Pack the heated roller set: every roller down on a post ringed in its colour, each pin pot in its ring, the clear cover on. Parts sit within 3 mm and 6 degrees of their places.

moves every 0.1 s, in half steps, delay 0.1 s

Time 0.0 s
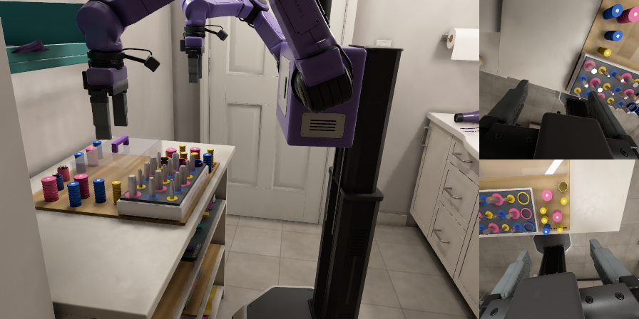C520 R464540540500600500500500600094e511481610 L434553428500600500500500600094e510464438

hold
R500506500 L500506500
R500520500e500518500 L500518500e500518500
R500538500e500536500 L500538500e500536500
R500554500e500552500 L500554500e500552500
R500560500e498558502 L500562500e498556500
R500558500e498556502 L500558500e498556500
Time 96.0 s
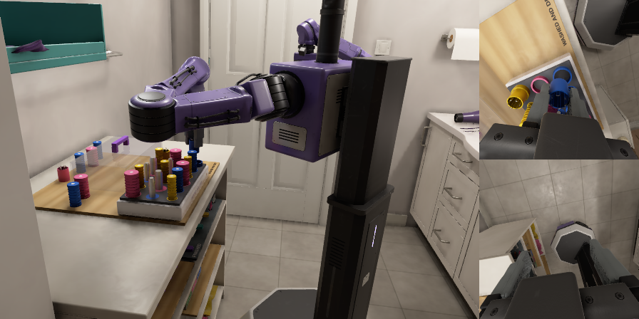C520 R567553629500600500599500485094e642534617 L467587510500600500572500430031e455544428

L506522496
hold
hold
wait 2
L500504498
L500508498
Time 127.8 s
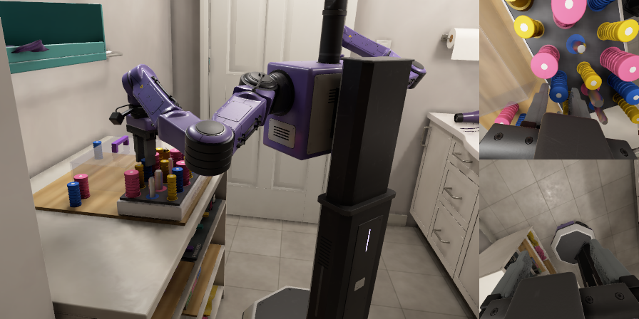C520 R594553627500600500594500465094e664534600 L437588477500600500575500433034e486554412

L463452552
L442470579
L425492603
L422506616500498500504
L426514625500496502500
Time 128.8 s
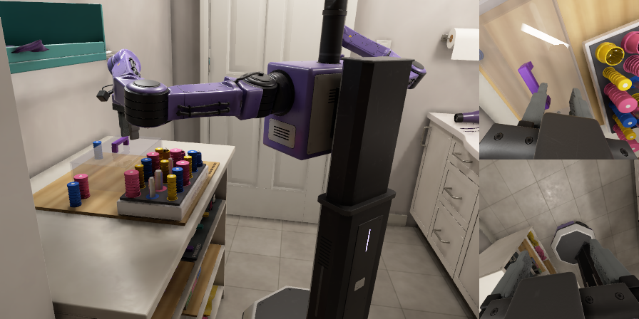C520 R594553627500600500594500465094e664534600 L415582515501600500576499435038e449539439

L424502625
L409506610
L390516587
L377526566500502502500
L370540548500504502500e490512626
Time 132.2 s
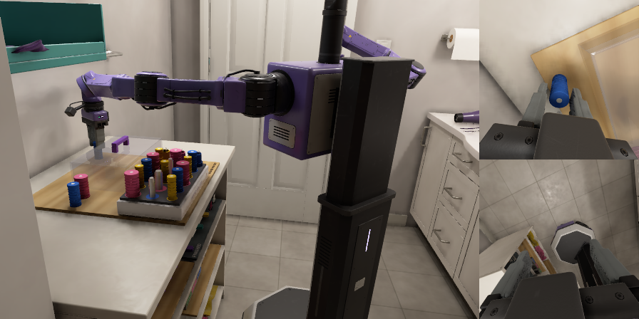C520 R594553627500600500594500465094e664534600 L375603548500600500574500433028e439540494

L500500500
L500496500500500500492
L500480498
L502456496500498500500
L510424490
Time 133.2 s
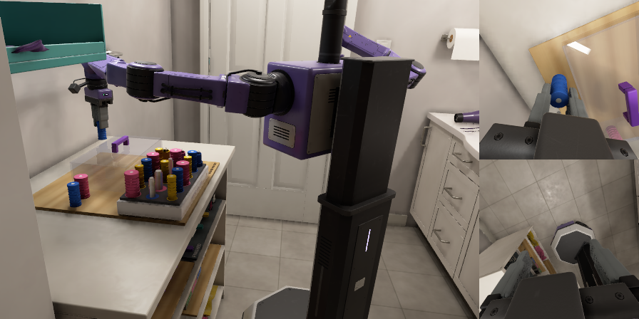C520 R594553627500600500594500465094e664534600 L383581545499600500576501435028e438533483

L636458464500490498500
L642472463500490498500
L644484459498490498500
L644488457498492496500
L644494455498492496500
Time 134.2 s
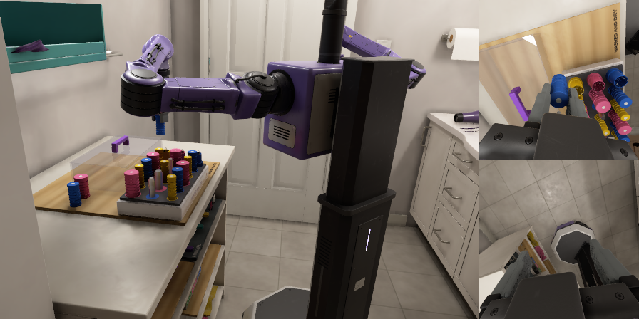C520 R594553627500600500594500465094e664534600 L436572528499600500583501445028e446535446

L549500484
L524500493500498498500
hold
hold
hold
hold
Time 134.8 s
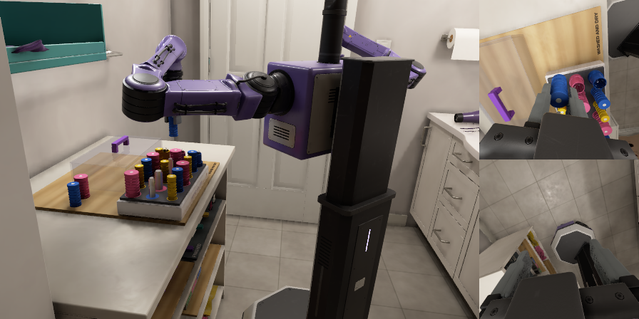C520 R594553627500600500594500465094e664534600 L448572524500600500585500447028e447537443

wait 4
B500500505
B500500517
B500500536
R496500500 L500502498 B500500553
L498502496 B500500565
B500500568
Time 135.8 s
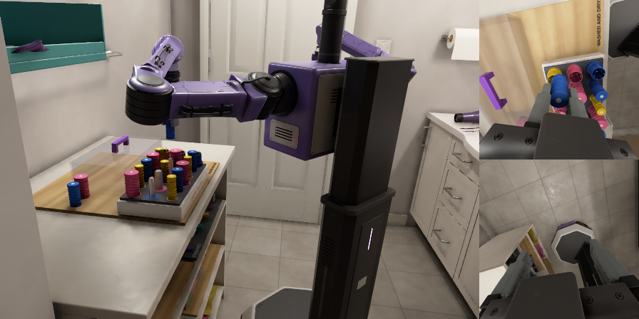C520 R583553629500600500596500473094e656534607 L446572514500600500589500454028e453537432

B500500566
B500500557
B500500543
B500500524
R502500500
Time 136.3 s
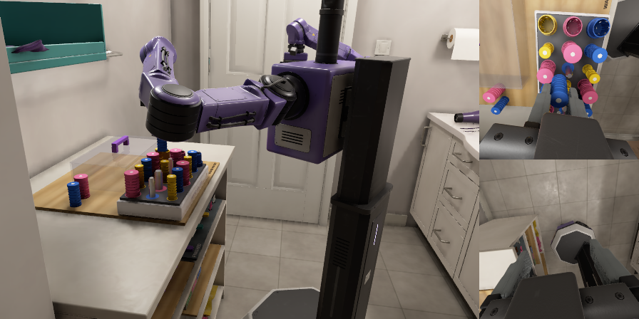C520 R557553628500600500600500493094e631534623 L446572488500600500596500473028e471537409

R504500502 L502498504
hold
hold
hold
hold
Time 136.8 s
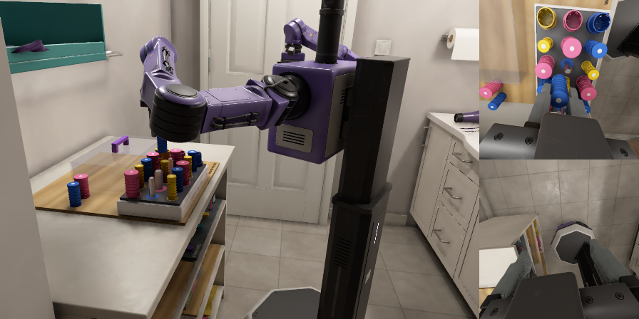C520 R554553628500600500600500496094e629534624 L447572485500600500597500475028e471537408

L510508504
L520516509
L529522513
L529522513
L522516509
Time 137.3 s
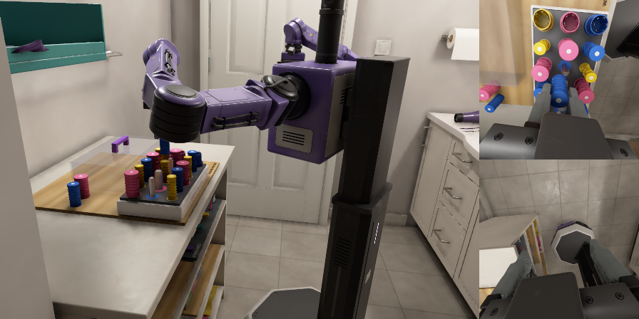C520 R554553628500600500600500496094e629534624 L449574487500600500597500475028e471537408

L512510505
hold
hold
hold
L500504500
L500512500
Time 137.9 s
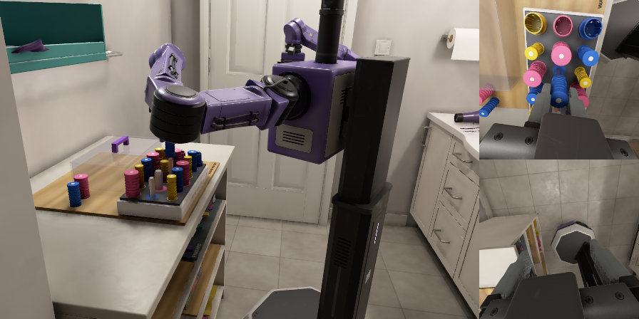C520 R554553628500600500600500496094e629534624 L452576488500600500597500475028e471537408

L500522500
L500534500
L500546500
L500554500
L500554500
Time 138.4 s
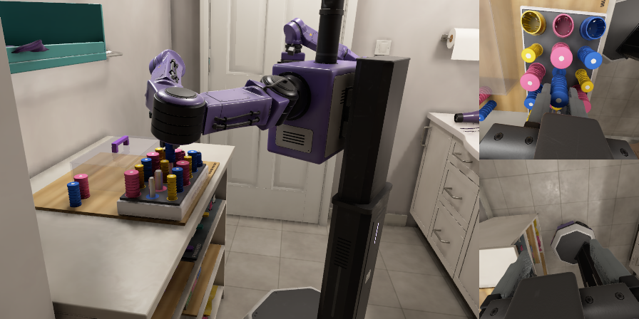C520 R554553628500600500600500496094e629534624 L452581488500600500597500475028e472538407

L502550500
L500536500
L502526500
hold
L500506500500500500510
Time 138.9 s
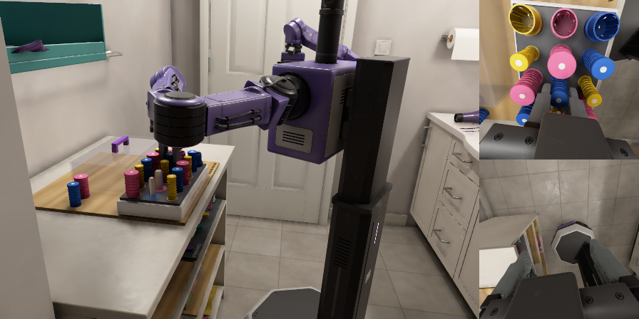C520 R554553628500600500600500496094e629534624 L452590488500600500597500475028e473539406

L500502500500500500506
hold
hold
L500498500
L500480496500502500500
L498460494500504500500
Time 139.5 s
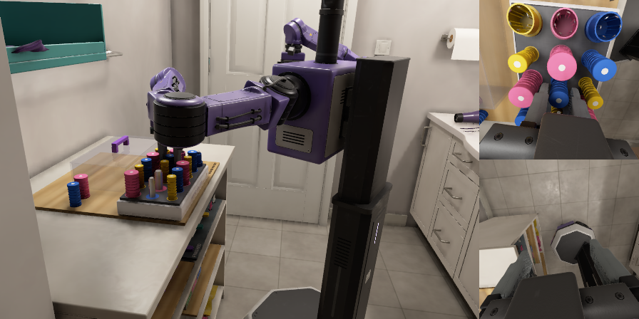C520 R554553628500600500600500496094e629534624 L452591488500600500597500475034e473539406

L492442494
L480440497
L454458502
L432482507
L424502508500498500500
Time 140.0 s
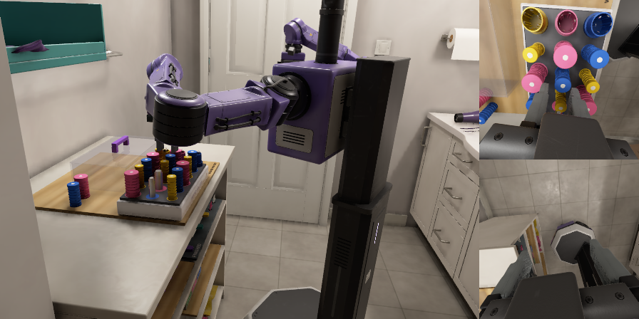C520 R554553628500600500600500496094e629534624 L450582487500600500596500474034e472538407

L432508507500496500500
L456506506
hold
hold
hold
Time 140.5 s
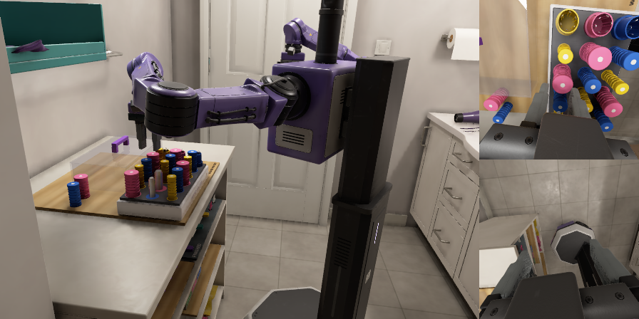C520 R554553628500600500600500496094e629534624 L437582489500600500597500475034e468536411

hold
B500500501
B500500509
B500500519
B500500525
L500502496 B500500517
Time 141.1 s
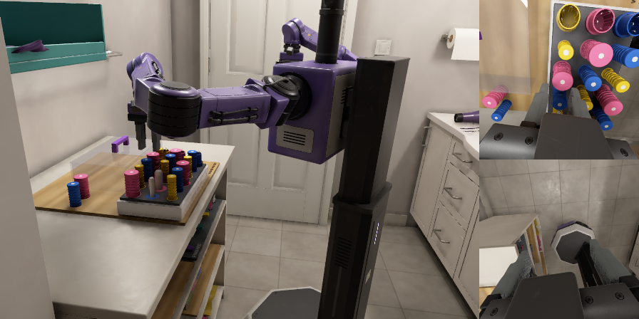C520 R551553628500600500600500498094e627534625 L437582486500600500597500478034e470536409

L500502498
hold
hold
hold
hold
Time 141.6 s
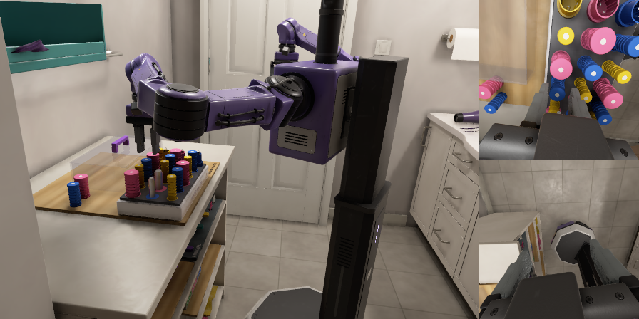C520 R547553627500600500600500501094e623534627 L438582481500600500598500481034e473536405

hold
hold
hold
L497498480500504500511
L490496455500506500500
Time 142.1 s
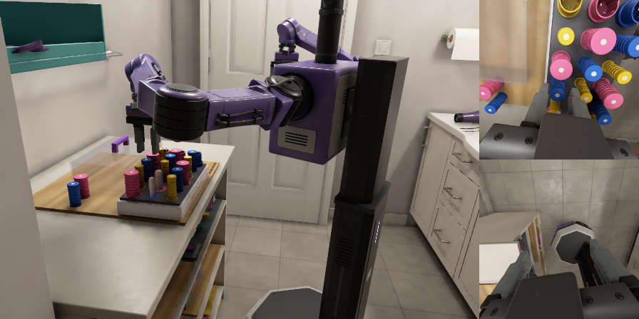C520 R547553627500600500600500501094e623534627 L438582481500600500598500480034e473536406

L482492417500510500500
L475492387500514500500
L468494366498516500500
L463500360498518500500
L458512370498516500500
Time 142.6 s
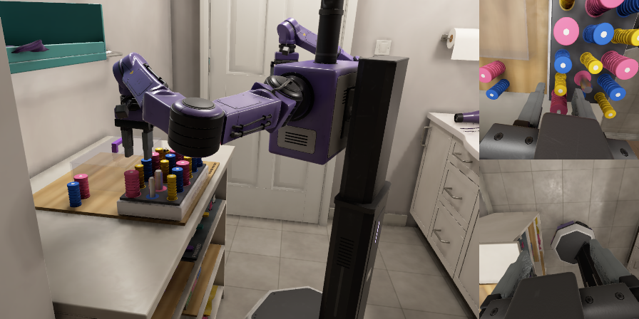C520 R547553627500600500600500501094e623534627 L434581465500600501596500473045e483542398

L455526386498516500500
L450544422498516500500
L442556461498516500500
L430560509498516500500
L416554548500516502500
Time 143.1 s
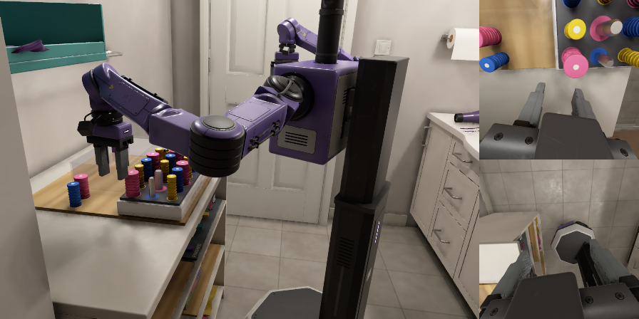C520 R547553627500600500600500501094e623534627 L426586445500600500593500463045e490547394

L404540578500518502500
L395528595500518502500
L393516603500518502500
L397506603500518502500
L414498588500516504500
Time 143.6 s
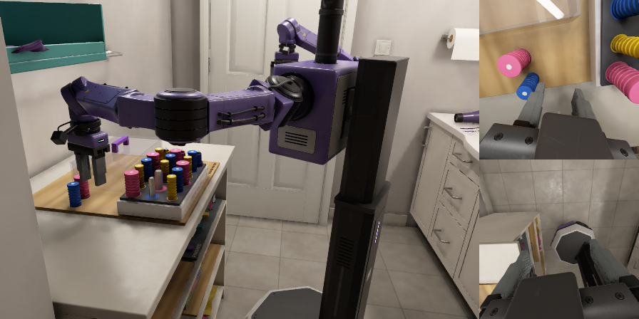C520 R547553627500600500600500501094e623534627 L406595458501600500587499451045e471535407

L437492567502514504500
L464494540
hold
hold
hold
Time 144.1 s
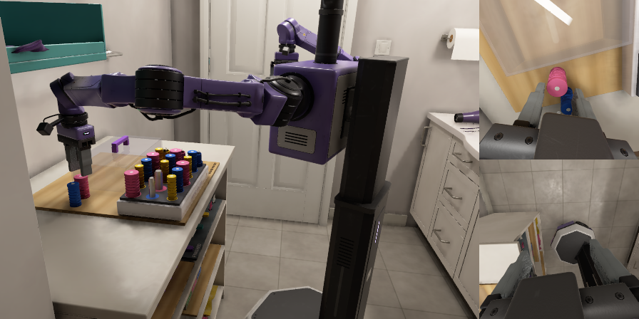C520 R547553627500600500600500501094e623534627 L394595471500600500583500444045e461529422

hold
L498502502
L498508502
L498520502
L498534502
L500546500e494520504
